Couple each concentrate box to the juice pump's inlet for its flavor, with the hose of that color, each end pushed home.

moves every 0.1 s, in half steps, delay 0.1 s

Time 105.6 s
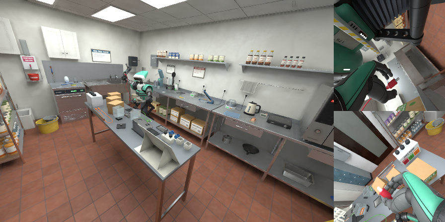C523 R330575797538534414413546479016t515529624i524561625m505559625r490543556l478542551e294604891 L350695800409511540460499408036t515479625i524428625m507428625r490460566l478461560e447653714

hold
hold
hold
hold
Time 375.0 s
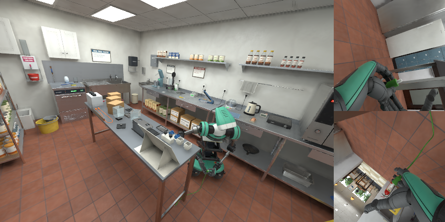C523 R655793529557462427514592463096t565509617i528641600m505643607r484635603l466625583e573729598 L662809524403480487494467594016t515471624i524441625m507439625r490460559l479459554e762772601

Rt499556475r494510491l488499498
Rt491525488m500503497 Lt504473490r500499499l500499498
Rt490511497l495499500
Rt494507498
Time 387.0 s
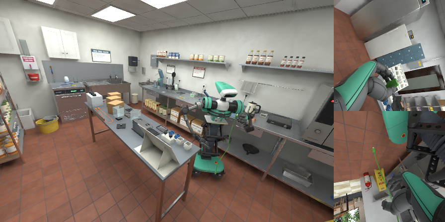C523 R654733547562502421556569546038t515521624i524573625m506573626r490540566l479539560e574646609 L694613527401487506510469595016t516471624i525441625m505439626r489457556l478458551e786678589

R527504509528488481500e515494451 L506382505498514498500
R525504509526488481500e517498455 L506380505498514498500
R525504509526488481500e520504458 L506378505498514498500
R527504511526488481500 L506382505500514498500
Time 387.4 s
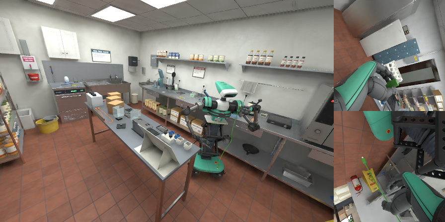C523 R659734550569507428560551562038t515521624i524573625m506573626r490540566l479539560e577645600 L695589528402489516519470593016t516471624i525441625m505439626r489457556l478458551e784663570

R527502509526488481500 L505382507500514498500
R527504509526490481500 L505382507498514498500
R527504509526490481500 L506384505498514500500
R527506509526488481500 L504392504498512500500
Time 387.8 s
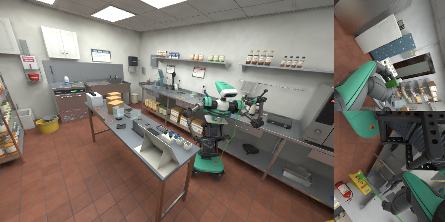C523 R665735552575511435560529575038t515521624i524573625m506573626r490540566l479539560e581647592 L696565530404491526528470591016t516471624i525441625m505439626r489457556l478458551e779644558

R527504509524488480500 L504404504500510498500
R525504509522490482500 L504422504500508498500
R521504508520492484500 L504438502500506500500
R515504506515492490500 L502456502500504500500
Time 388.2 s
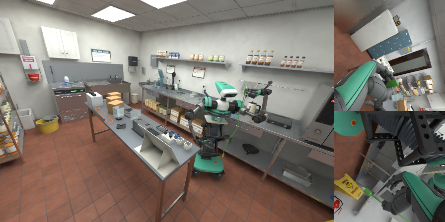C523 R670736554582511443556508582038t515521624i524573625m506573626r490540566l479539560e588651586 L697547531406492533534469589016t516471624i525441625m505439626r489457556l478458551e774626552

R512502503511494493500 L500468502
L500484500500502500500
hold
hold
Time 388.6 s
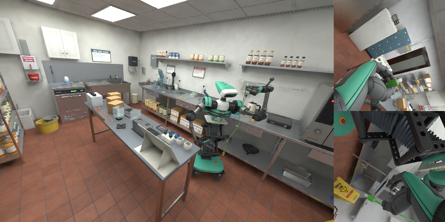C523 R672737555584511447553500585038t515521624i524573625m506573626r490540566l479539560e591654584 L697542531407493535536469588016t516471624i525441625m505439626r489457556l478458551e772620552

hold
hold
Lt502473489i496514494m500513494
hold
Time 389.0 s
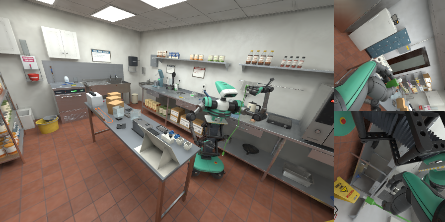C523 R672737555584511447553500585038t515521624i524573625m506573626r490540566l479539560e591654584 L697542531407492535536469588016t516471624i525441625m505439626r489457556l478458551e772620552

hold
hold
hold
hold
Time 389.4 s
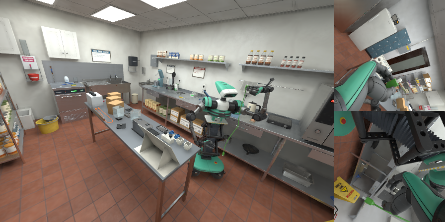C523 R672737555584511447553500584038t515521624i524573625m506573626r490540566l479539560e591654584 L697542531407492535536469588016t515471624i523441625m506439626r489457556l478458551e772620552

hold
hold
L500498502
hold
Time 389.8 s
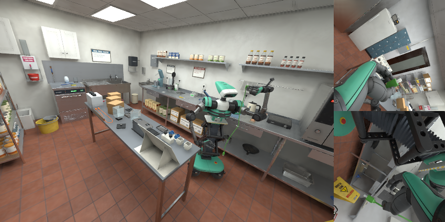C523 R672737555584511447554500584038t515521624i524573625m506573626r490540566l479539560e591654584 L697542531407492535536469588016t515471624i523441625m506439626r489457556l478458551e772620552

hold
hold
hold
hold
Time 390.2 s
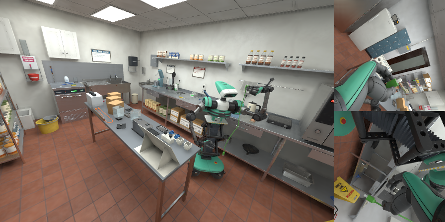C523 R672737555584511447554500584038t515521624i524573625m506573626r490540566l479539560e591654584 L697542531407492535536469588016t515471624i523441625m506439626r489457556l478458551e772620552

hold
hold
hold
R513504491502500498500
R528508479
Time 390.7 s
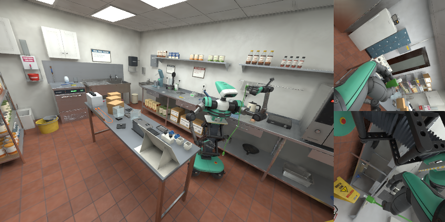C523 R672737555584511447554500584038t515521624i524573625m506573626r490540566l479539560e591654584 L697542531407492535536469588016t515471624i523441625m506439626r489457556l478458551e772620552

R548514465504498496500
R557520456504496496500
R559520454504496496500
R555514457504498498500
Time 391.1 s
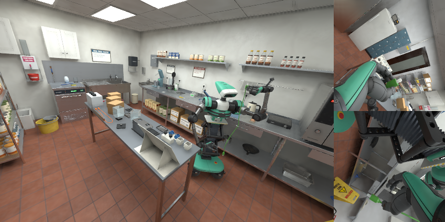C523 R681740548585510449552497585038t515521624i524573625m506573626r490540566l479539560e599659579 L697542531407492535536469588016t515471624i523441625m506439626r489457556l478458551e772620552

R545510471502498498500
R535506477
R528504483
R524502486
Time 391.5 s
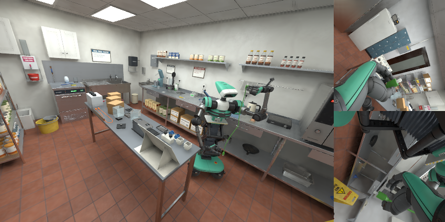C523 R691742542586510450550495586038t515521624i524573625m506573626r490540566l479539560e610664575 L697542531407492535536469588016t515471624i523441625m506439626r489457556l478458551e772620552

R515500493
hold
hold
R498500500
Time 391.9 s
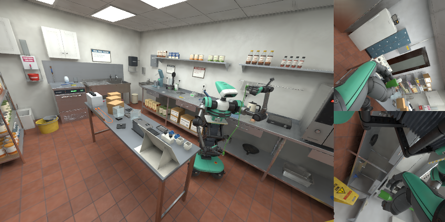C523 R694742540586510450551495586038t515521624i524573625m506573626r490540566l479539560e612664574 L697542531407492535536469588016t515471624i523441625m506439626r489457556l478458551e772620552

hold
hold
R508500497502500502500
R513502493t500502500i500497500m500497500
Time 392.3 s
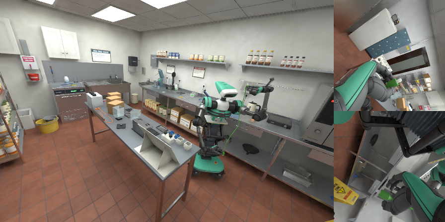C523 R694742540586510450551495586038t515521624i524573625m506573626r490540566l479539560e612664574 L697542531407492535536469588016t515471624i523441625m506439626r489457556l478458551e772620552

R515502492t500505500i500495500m500495500
R511502495i500495500m500495500
R504500496500500502500t500504500i500495500m500494500
Rt500503500i500495500m500494500
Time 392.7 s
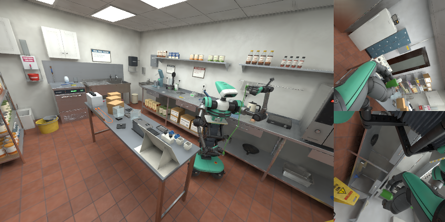C523 R696743538586511450551495586030t515524624i524569625m506569626r490540566l479539560e614665574 L697542531407492535536469588016t515471624i523441625m506439626r489457556l478458551e772620552

R500500500t500503500i500495500m500494500
Rt500504500i500495500m500494500
Rt500504500i500495500m500494500
Rt500499500i500495500m500499499
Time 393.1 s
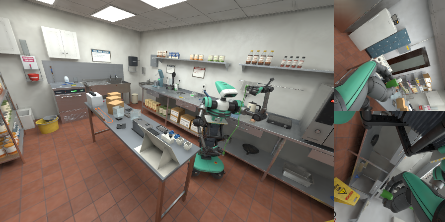C523 R696743538586512450551495586020t515528624i524563626m506562626r490540566l479539560e615665574 L697542531407492535536469588016t515471624i523441625m506439626r489457556l478458551e772620552

Rt500501500i500499500m500498499
Rt501513497i499496498m500494497r500500499l500500499
Rt502524492i498492496m500489495r500500497l500500497
Rt503530489i498487495m499486494l501500497 Lt502473490i499513495
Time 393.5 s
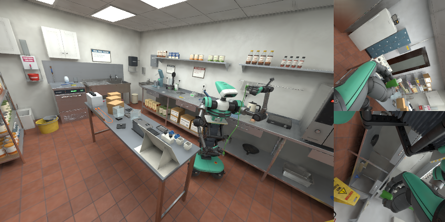C523 R696743538586512450551495586018t515527625i524561626m506560625r490540566l479539560e615665574 L697542531407492535536469588016t515471624i523441625m506439626r489457556l478458551e772620552

Rr500500497
Ri498486495r500500497l501501497
hold
Rm500486493r500500497l500500498
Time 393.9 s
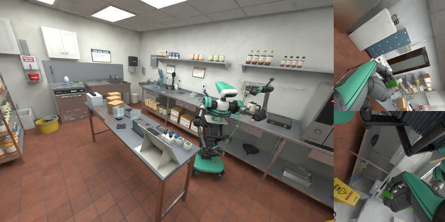C523 R696743538586512450551495586015t516530624i523560625m506560626r490540562l479540556e615665574 L697542531407492535536469588016t515471624i524441625m506439626r489457556l478458551e772620552

Rt502527489r500500497l500500498
hold
R502500500r500501498l500501498 L502502500
R504506502494504503500 L506512501502496496500
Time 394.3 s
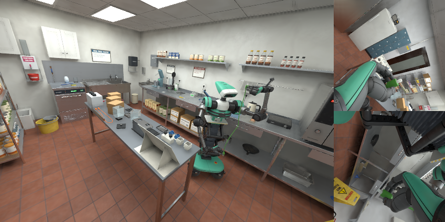C523 R696743538586512450551495586015t516530624i523560625m507560626r490540559l479540553e615665574 L697542531407492535536469588016t515471624i524441625m506439626r489457556l478458551e772620552

R508512505487506507500 L510526499505494492500
R510518505481510510500r499501499l500501499 L516544500507490487500
R512520503476512514500 L522558498510488481500
R512520499474514517500 L528568497512484477500
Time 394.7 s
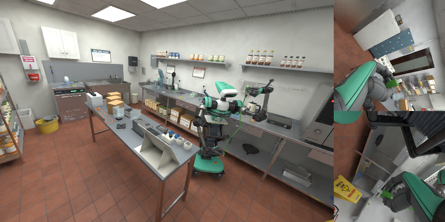C523 R698745539583511446554504584015t516530624i523560625m507560625r490541557l478541552e613665574 L699547530405496531531465589016t515471624i524441625m506439626r489457556l478458551e775622553

R512516497472514519500i498487495r500501499l500500499 L530574497515484475500
R508516497472512521500e483496506 L528576497515484475500
R507512495471512523500e483496504 L528574497515484473500
R503510492473510527500 L528564497515482473500
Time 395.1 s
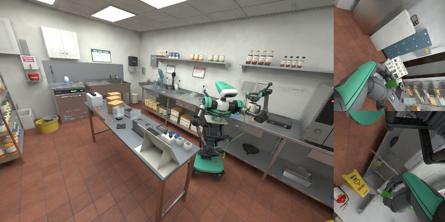C523 R700749538576509436560527576015t516530624i523560625m507560626r490542556l478542551e610666577 L705562529402509520514453587016t515471624i524441625m506439626r489457556l478458551e783626556

R499508494475508530500 L528556497515482473500
R496506496477506530500e483492508 L528548497515482475500
R492508499479504532500 L528542497515484475500
R490508503482500534500 L530536497515484475500e528478517
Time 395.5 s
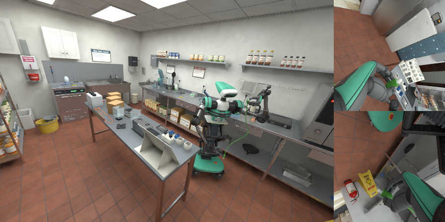C523 R700751536570511430556552564015t516530624i523560625m507560626r490542556l478542551e606665578 L711575528404525509493443582016t515471624i524441625m506439626r489457556l478458551e790626559

R487510511486498535500 L529534495515484473500e534466522
R484512518490494535500 L529530495515482473500e534462524
R480510522494492538500 L530526497515482473500t504473490m499514493e526462521
R474498513496490538500 L528526497515482475500e522462520
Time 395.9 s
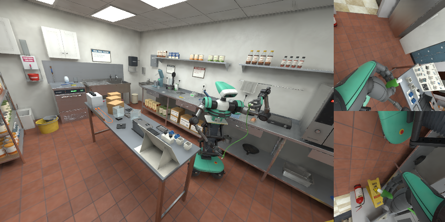C523 R697754538568520429540570558015t516530624i523560625m507560626r490542556l478542551e602664581 L717583527409541501473438574016t515471624i524441625m506439626r489457556l478458551e796620563

R474480499498490538500e488460479 L529524495515482475500e516460518
R473450473500492536500e492432457 L529524495515484473500e512460517
R475424455501492532500e498404441 L529522495515484473500e508462515
R476406441499494528500e504386438 L529522493515482475500e505464513
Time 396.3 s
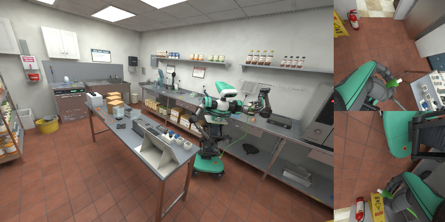C523 R692751538565536433516579559015t516530624i523560625m507560626r490542556l478542551e599656577 L724589526417556496454437562016t515471624i524441625m506439626r489457556l478458551e799612567

R478400441499494524500e503396456 L529522493515482475500e503466512
R480396446500494520500e497408476 L529524495515482475500e503464514
R479394452500492518500e493414487 L526524497515482473500e504456521
R479390456498490518500 L527524495515482473500e505448527
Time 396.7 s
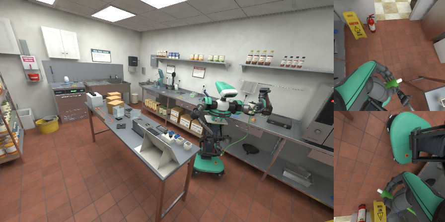C523 R686732527560547436499581558015t516530624i523560625m507560626r490542556l478542551e599636568 L730595524429570493436441549016t515471624i524441625m506439626r489457556l478458551e800605570

R480388462498488520500 L527524495515482475500e503446528
R478388463496486522500 L527524495515484475500e499450526
R473388467496484524500 L527522493515484475500e493448525
R469390471495480526500 L525522493512484477500e490450523
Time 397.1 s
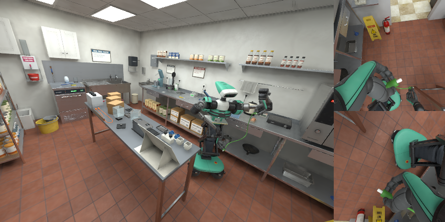C523 R682710519558555440482581556015t516530624i523560625m507560626r490542556l478542551e597619568 L736600523444582493421449534016t515471624i524441625m506440626r489457556l478458551e801594576

R465390472495478526500 L523518494510486481500e490460519
R462394476495476528500 L516514498508490485500e491472511
R462398480495474528500 L512510499505492490500e491480507
R461398484495472526500 L506504499503496494500
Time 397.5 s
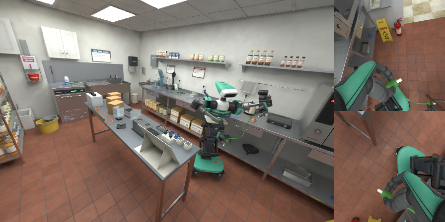C523 R674689514556564447459577549015t516530624i523560625m507560626r490542556l478542551e596607572 L741604522456590495412458522016t515471624i524441625m506440626r489457556l478458551e799586579

R461400488497472526500
R461396492497472526500
R460396494499470524500
R458394498500470522500
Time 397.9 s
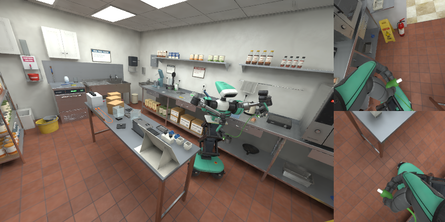C523 R666669513553573457436568536015t516530624i523560625m507560626r490542556l478542551e594598576 L742605522458591495411460520016t516471624i524441625m506440626r489457556l478458551e798585580

R460392502500470522500
R461390508502468520500e497462528
R461388512502468518500i499488496m498485493r500501500e499462528
R460390516502470516500e501458532
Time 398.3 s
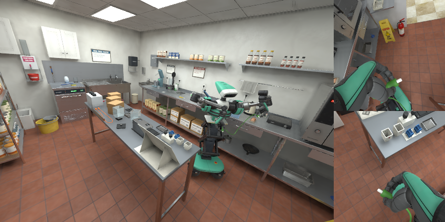C523 R657647514549581469420556520015t516530624i523560625m507560626r490542556l478542551e593591581 L742605522458591495411460520016t516471624i524441625m506440625r489457556l478458551e798585580

R462392520502472516500e501460532
R463394524505472515500e501468530
R467398529505472513500e499476526
R469410527503476510500e498482524
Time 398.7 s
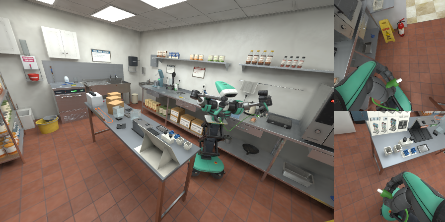C523 R649625519545587481412547504015t516530624i524560625m506560626r490543556l478542551e593583588 L742605522458591495411460520016t516471624i524441625m506440625r489457556l478458551e798585580

R475422526503480508500e498484520
R479438524503482506500e498488516
R484450520502486504500e499490514
R489472511502492502500e499494510
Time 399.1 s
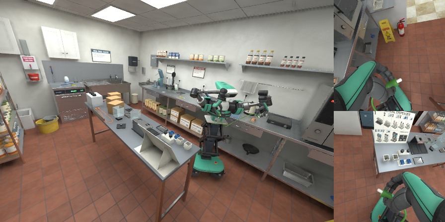C523 R643609524542590490409541491015t516530624i524560625m506560626r490543556l478542551e592580592 L742605522458591495411460520016t516471624i524441625m506440625r489457556l478458551e798585580

R496490504
hold
hold
hold
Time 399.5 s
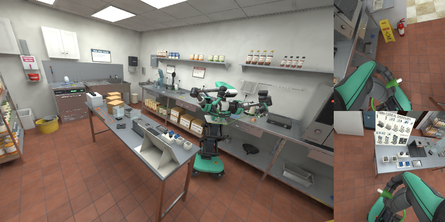C523 R642605526542591492409540488015t516530624i524560625m506560626r490543556l478542551e592579594 L742605522458591495411460520016t516471624i524441625m506440625r489457556l478458551e798585580

hold
L498498502
L498500502
L498500502
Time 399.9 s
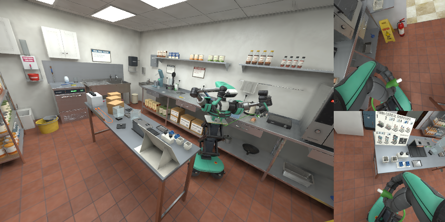C523 R642605526542591492409540488015t516530624i524560625m506560626r490543556l478542551e592579594 L742605522458591495411460520016t516471624i524441625m506440625r489457556l478458551e798585580

hold
hold
hold
B499499500
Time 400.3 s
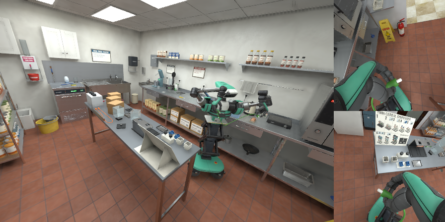C523 R642606526542591492409540488015t516530624i524560625m506560626r490543556l478542551e592579593 L742605522458591495411460520016t516471624i524441625m506440625r489457556l478458551e798585580

B497496500
B496493500
B494491500
L496498504500500500500t502473489i497514494m500513494 B492488500
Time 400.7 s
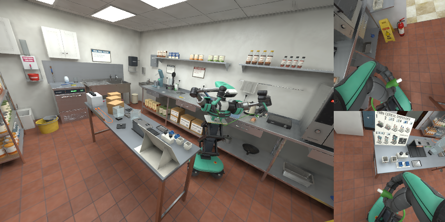C523 R641606527541591492409540488015t516530624i524560625m506560626r490543556l478542551e591579594 L740605523458591495411460520016t516471624i524441625m506440625r489457556l478458551e797585581

B490486499
L500498502 B488483499
B487481499
B485478500
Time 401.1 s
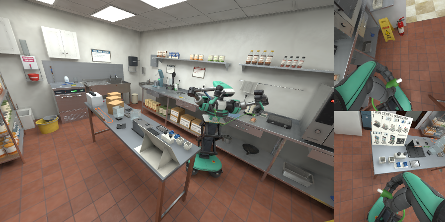C523 R634606531541591492409540488015t516530624i524560625m506560626r490543556l478542551e585579599 L734605527458591495411460520016t515471624i524441625m507440625r489457556l478458551e791585585

B484476500
B482474499
B480471499
B479469499
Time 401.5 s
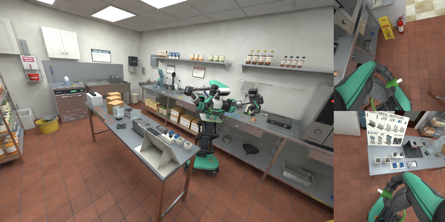C523 R624606539541591492409540488015t516530624i524560625m506560626r490543556l478542551e576579606 L724605535458591495411460520016t515471624i524441625m507440625r489457556l478458551e782585591

B477467500
B476466499
B475464499
B474462499
